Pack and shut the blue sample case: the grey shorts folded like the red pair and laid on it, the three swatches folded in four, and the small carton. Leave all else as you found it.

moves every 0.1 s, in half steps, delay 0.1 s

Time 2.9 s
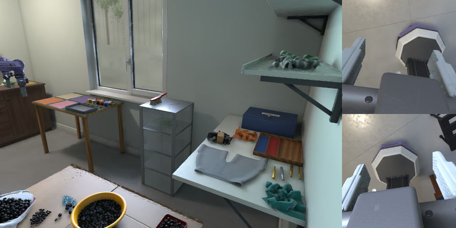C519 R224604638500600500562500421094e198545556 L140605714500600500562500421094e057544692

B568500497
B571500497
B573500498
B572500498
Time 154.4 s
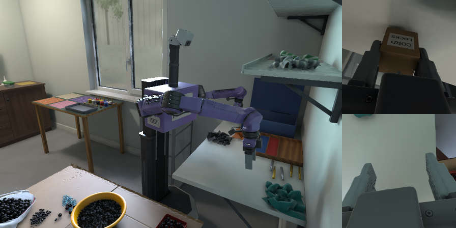C519 R594630449512599493450500414075e504561458 L640651665486599503474499404051e565609675

L500514500
hold
hold
hold
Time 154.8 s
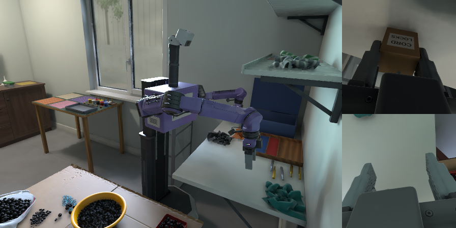C519 R594630449512599493450500414075e504561458 L640653665486599503474500404051e565610675

hold
L500500500500500500490
L500500500500500500490
L500500500500500500490
hold
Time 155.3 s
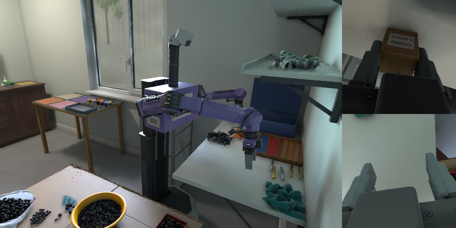C519 R594630449512599493450500414075e504561458 L640653665486599503474500404050e565610675

L499498498500500500521
hold
hold
hold
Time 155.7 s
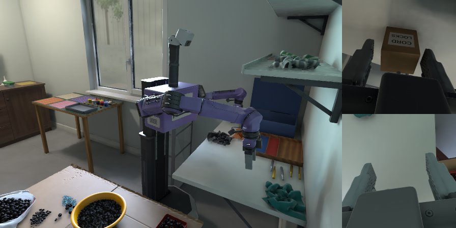C519 R594630449512599493450500414075e504561458 L640653664486599503474500403071e565610675

L500488500
L500464500
L502440499
L503428497
L503440497e510470506
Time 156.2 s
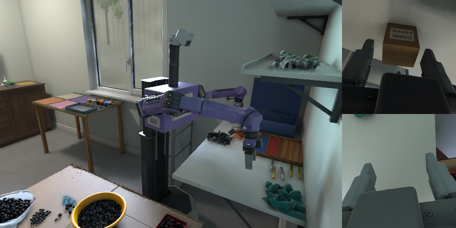C519 R594630449512599493450500414075e504561458 L640648665486599503474500403071e566607676

L501464498e507484502
hold
hold
hold
